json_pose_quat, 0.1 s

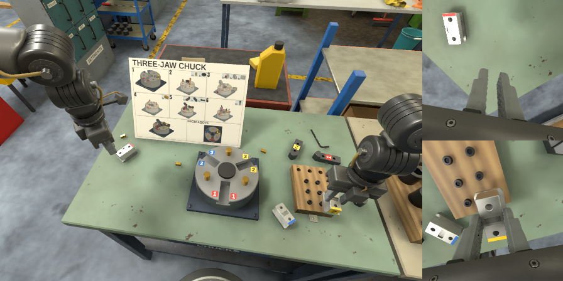R 352 -344 107, 0 0 -100, -25 -97 0, 28. L 481 285 171, 0 0 -100, -85 -52 0, 14. Base. Camera 127 -1 650, 62 0 -78, -1 -100 0
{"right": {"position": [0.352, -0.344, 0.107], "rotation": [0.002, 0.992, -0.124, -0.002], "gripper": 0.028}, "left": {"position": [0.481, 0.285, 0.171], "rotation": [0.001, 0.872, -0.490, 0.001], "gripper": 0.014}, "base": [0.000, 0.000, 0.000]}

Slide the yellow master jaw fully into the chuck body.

{"right": {"position": [0.379, -0.316, 0.109], "rotation": [-0.002, 0.997, 0.072, -0.002], "gripper": 0.000}, "left": {"position": [0.480, 0.286, 0.171], "rotation": [0.001, 0.872, -0.490, 0.002]}}
